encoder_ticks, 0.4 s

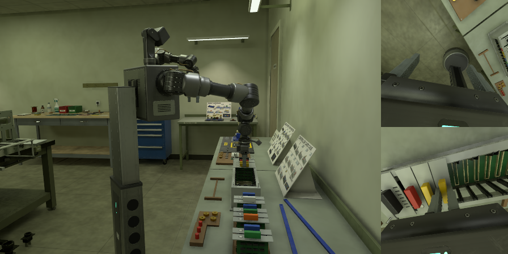R joints 81 18 -118 79 -58 -2 11, 541 -185 129, 0 0 -100, -62 -78 0, 13. L joints 132 40 -131 101 -73 29 144, 518 362 479, 0 0 -100, 0 -100 0, 110. Torso joints 922. Base. Camera -548 -1492 605, 48 86 -15, 87 -49 -2
2971,2250,705,2942,1383,2020,2171,13,3550,2500,562,3192,1213,2372,3683,110,922,0,0,2048

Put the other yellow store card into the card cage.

2969,2251,704,2943,1385,2018,2170,0,3548,2496,561,3186,1212,2375,3680,110,921,0,0,2048
